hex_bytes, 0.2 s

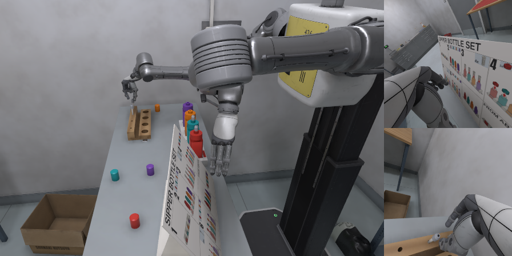R -328 542 1231, 0 100 0, -85 0 52, 15, tips 15 29 134, 16 73 136, 7 47 80, -11 43 71. L 86 487 627, 0 100 0, 21 0 98, 104, tips 9 10 133, 25 -112 135, 6 -113 135, -11 -113 131. Base. Camera 696, 0 51 86, 100 -1 0

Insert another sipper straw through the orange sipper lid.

80580681E80A804802DB2800800800800800800800800800800800800800800800800800800000800800800800800800800800800800800800800800800
